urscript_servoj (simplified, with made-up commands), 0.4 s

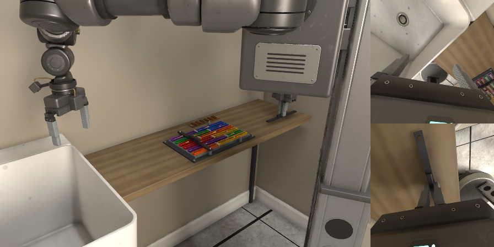R joints 37 88 -123 85 -4 3 33, 101 -688 26, 0 0 -100, -85 53 0, 11. L joints 92 15 -112 70 -70 9 147, 609 176 225, 0 0 -100, 0 -100 0, 110. Torso joints 845. Base. Camera -1 778 597, 36 -84 -41, -92 -38 -2
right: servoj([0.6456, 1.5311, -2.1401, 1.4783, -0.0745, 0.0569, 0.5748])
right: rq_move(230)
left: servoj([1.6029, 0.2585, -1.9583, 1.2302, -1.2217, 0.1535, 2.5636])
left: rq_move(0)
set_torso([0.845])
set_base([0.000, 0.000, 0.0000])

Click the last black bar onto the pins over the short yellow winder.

right: servoj([0.7154, 1.6389, -2.0210, 1.6597, -0.2647, -0.0329, 0.3887])
right: rq_move(255)
left: servoj([1.6020, 0.2551, -1.9597, 1.2232, -1.2215, 0.1562, 2.5604])
set_base([0.000, 0.000, -0.0001])
